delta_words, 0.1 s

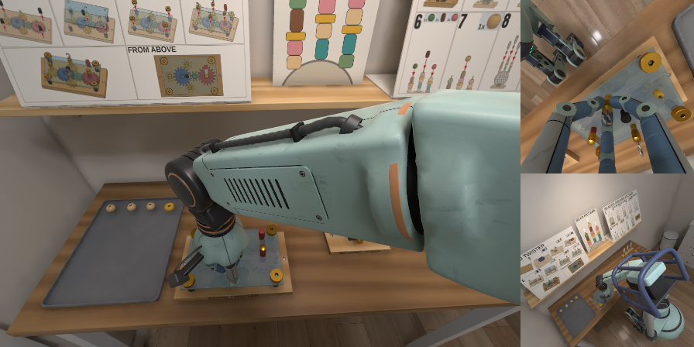R -64 445 209, 3 100 -2, -41 3 91, 9, tips 0 -12 146, 11 6 146, -11 7 146. Base. Head -3 42. Camera 518, 0 67 74, 100 0 0

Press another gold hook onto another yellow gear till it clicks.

R down 4 close 9t500509496i488493493m512493493 B500500500
